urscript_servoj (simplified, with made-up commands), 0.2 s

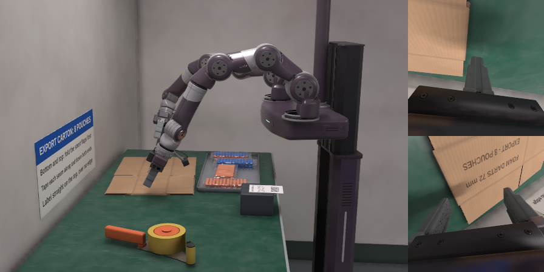R joints 33 83 -9 61 -137 -59 128, 568 -364 97, 26 54 -80, 7 82 57, 94. L joints -7 51 37 64 52 -1 -51, 601 129 57, 46 -4 -89, 9 100 0, 0. Torso joints 749. Base. Camera 530 1924 658, -7 -97 -23, -100 7 0
right: servoj([0.5811, 1.4422, -0.1570, 1.0673, -2.3835, -1.0345, 2.2280])
right: rq_move(0)
left: servoj([-0.1134, 0.8961, 0.6520, 1.1161, 0.9100, -0.0125, -0.8902])
left: rq_move(255)
set_torso([0.749])
set_base([0.000, 0.000, 0.0000])

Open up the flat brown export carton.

right: servoj([0.5801, 1.4976, -0.1376, 1.0364, -2.3636, -1.0017, 2.1927])
left: servoj([-0.1242, 0.9041, 0.7921, 0.9716, 0.9000, -0.0190, -0.8706])
set_base([0.000, 0.000, 0.0001])
